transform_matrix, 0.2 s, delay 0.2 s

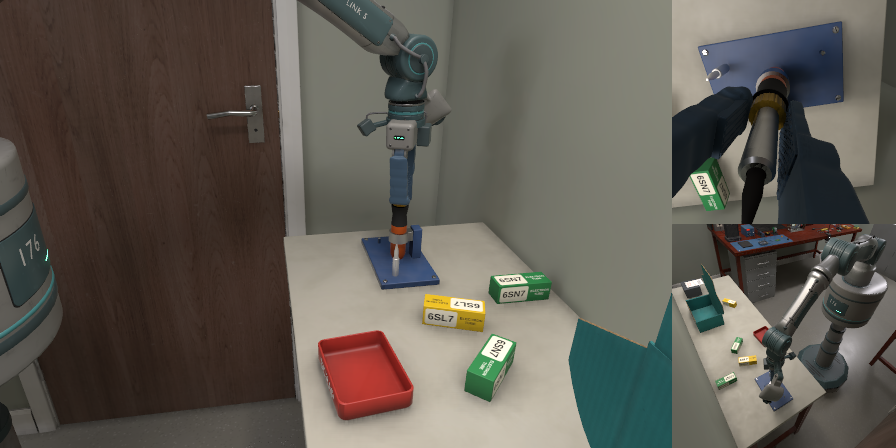R 758 142 141, 1 0 -100, 53 85 0, 26. Camera 422 -656 478, 22 88 -42, 97 -25 -1
matrix: -0.848 0.530 0.011 0.758 0.530 0.848 -0.004 0.142 -0.012 0.003 -1.000 0.141; gripper: 0.026

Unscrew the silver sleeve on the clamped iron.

matrix: -0.924 -0.382 0.000 0.743 -0.382 0.924 -0.006 0.144 0.002 -0.005 -1.000 0.141; gripper: 0.001
